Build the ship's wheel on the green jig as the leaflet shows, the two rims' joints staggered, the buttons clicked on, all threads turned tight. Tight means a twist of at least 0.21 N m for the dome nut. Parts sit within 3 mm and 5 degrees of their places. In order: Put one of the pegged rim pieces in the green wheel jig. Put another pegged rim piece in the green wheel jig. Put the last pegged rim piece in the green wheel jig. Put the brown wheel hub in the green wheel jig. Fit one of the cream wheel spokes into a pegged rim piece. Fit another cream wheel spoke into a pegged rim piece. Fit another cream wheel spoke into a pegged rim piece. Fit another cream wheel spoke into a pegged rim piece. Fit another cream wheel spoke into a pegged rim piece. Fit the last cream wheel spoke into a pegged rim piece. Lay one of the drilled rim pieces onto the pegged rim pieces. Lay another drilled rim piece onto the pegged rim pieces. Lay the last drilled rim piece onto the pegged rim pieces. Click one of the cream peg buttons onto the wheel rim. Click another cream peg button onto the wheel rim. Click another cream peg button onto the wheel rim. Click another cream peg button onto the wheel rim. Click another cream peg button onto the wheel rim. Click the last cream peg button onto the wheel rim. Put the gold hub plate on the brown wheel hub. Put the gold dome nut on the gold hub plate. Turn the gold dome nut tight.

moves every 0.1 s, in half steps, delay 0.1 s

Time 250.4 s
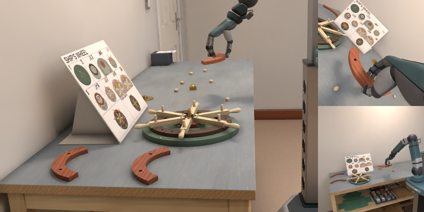C515 R553561659499600498400500505029t515522624i523566626m506566625e654458660

B568501507
B570500506
B572500507
B572501508
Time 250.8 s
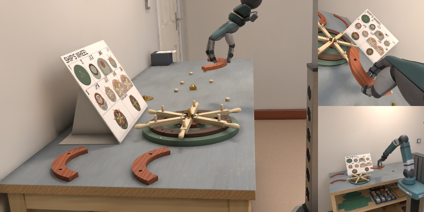C515 R550561628499600498400500503029t515522624i523566626m506566625e651458631

B571501509
B567500506
B563500505
B558500507
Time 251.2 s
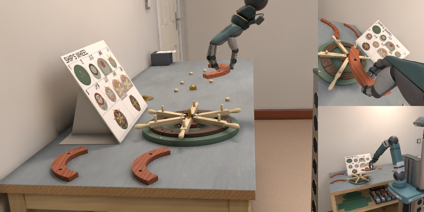C515 R547561595500600498400500501029t515522624i523566626m506566625e648458601

B553500507
B546500505
B537500504
B528500503
